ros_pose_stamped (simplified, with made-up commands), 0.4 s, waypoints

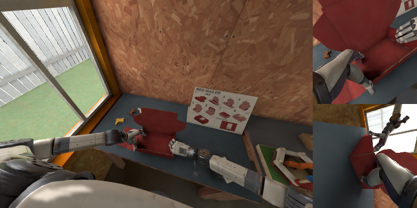R 441 -4 26, 57 36 -74, -27 93 25, 5, tips 13 29 124, 18 49 124, 5 50 124, -13 51 121, -27 54 109. L 391 216 61, -6 -35 -93, -99 15 1, 96, tips 14 18 119, 21 -105 125, 4 -105 126, -15 -108 122, -28 -104 103. Camera 126 22 748, 67 20 -72, 28 -96 0
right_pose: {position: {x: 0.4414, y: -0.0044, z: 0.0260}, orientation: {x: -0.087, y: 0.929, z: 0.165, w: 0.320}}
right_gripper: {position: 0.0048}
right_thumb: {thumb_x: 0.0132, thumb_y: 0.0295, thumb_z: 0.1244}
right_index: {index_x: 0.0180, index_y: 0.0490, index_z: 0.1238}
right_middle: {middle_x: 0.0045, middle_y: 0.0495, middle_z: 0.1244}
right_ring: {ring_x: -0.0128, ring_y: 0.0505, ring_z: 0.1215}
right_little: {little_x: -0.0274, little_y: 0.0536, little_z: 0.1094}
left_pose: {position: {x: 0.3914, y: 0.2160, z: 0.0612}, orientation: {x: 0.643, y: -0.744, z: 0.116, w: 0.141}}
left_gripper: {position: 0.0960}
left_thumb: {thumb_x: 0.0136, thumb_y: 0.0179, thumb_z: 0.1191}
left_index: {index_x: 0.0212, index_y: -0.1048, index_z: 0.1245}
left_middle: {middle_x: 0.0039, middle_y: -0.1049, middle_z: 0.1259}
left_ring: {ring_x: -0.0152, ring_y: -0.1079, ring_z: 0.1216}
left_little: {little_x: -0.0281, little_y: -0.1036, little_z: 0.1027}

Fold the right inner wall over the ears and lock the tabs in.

right_pose: {position: {x: 0.4415, y: -0.0008, z: 0.0179}, orientation: {x: -0.088, y: 0.928, z: 0.176, w: 0.316}}
right_gripper: {position: 0.0000}
right_thumb: {thumb_x: 0.0172, thumb_y: 0.0524, thumb_z: 0.1174}
right_index: {index_x: 0.0201, index_y: 0.0431, index_z: 0.1220}
right_middle: {middle_x: 0.0045, middle_y: 0.0466, middle_z: 0.1234}
right_ring: {ring_x: -0.0126, ring_y: 0.0496, ring_z: 0.1215}
right_little: {little_x: -0.0294, little_y: 0.0516, little_z: 0.1094}
left_pose: {position: {x: 0.3905, y: 0.2142, z: 0.0570}, orientation: {x: 0.640, y: -0.745, z: 0.117, w: 0.150}}
left_gripper: {position: 0.0935}
left_thumb: {thumb_x: 0.0146, thumb_y: 0.0159, thumb_z: 0.1201}
left_index: {index_x: 0.0211, index_y: -0.1051, index_z: 0.1245}
left_middle: {middle_x: -0.0061, middle_y: -0.0979, middle_z: 0.1266}
left_ring: {ring_x: 0.0058, ring_y: -0.1079, ring_z: 0.1184}
left_little: {little_x: -0.0282, little_y: -0.1048, little_z: 0.1017}
